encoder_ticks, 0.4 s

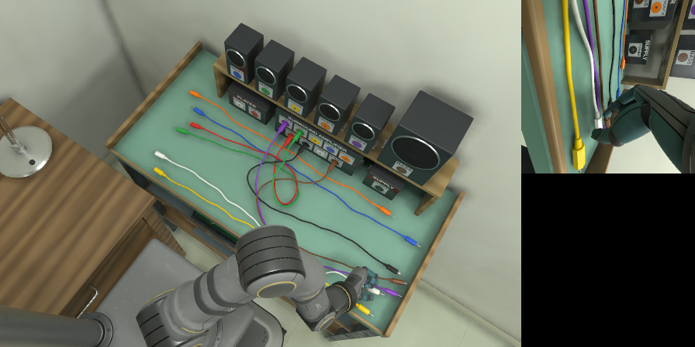R joints 28 38 -20 134 -25 -52 -38, 373 -297 17, 19 -67 -72, 97 22 5, 13, tips 13 21 105, 13 58 105, 5 36 62. Torso joints 589. Base. Camera 111 -148 1062, 32 21 -92, 56 -83 0
2364,2475,1816,3575,1764,1458,1619,13,13,21,105,13,58,105,5,36,62,589,0,0,2048

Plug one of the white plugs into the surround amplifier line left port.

2365,2491,1819,3568,1771,1448,1616,5,13,28,105,13,53,105,5,36,62,589,0,0,2048
